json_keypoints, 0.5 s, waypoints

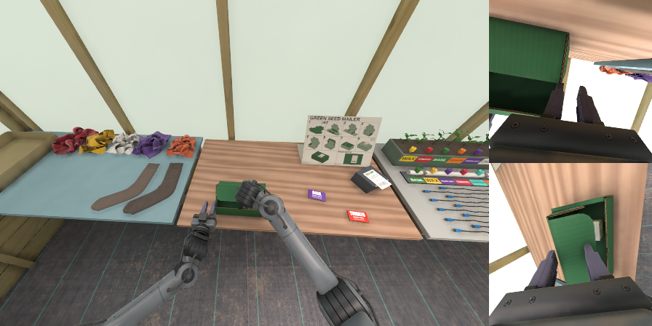R 644 8 177, 57 -1 -82, -82 2 -57, 50. L 617 188 91, 98 -3 -21, 3 100 0, 26. Base. Camera 240 5 800, 68 4 -74, 6 -100 0
{"right": {"points": [574.8, 9.1, 275.5, 672.1, 7.0, 197.1, 615.0, 8.4, 157.1]}, "left": {"points": [499.8, 192.1, 115.8, 617.9, 211.4, 91.2, 616.4, 165.6, 91.1]}, "base": [0.0, 0.0, 0.000]}

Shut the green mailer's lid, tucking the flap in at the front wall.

{"right": {"points": [560.9, 7.1, 234.6, 658.3, 4.2, 156.3, 601.1, 6.1, 116.2]}, "left": {"points": [499.2, 190.8, 110.2, 617.2, 209.9, 85.3, 615.8, 164.1, 85.3]}, "base": [0.0, -0.2, 0.000]}
